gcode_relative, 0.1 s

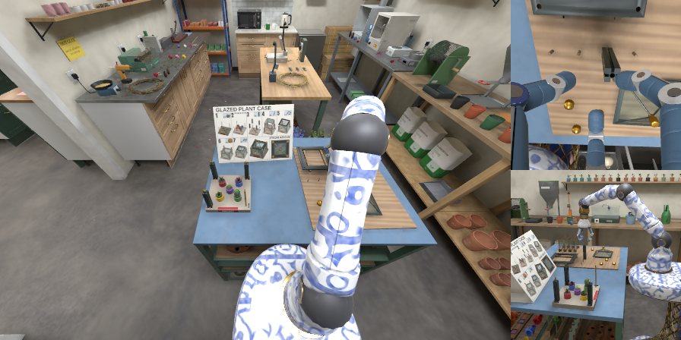R 554 -208 1066, 4 0 -100, -46 -89 -2, 46, tips 0 -31 146, 27 15 147, -27 16 146. Base. Head 0 49. Camera 18 151 1605, 66 0 -75, 0 -100 0

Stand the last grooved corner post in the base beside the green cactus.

G91 G1 X0.3 Y-4.7 Z-6.2 A0.0 B0.0 C0.0 S46.1
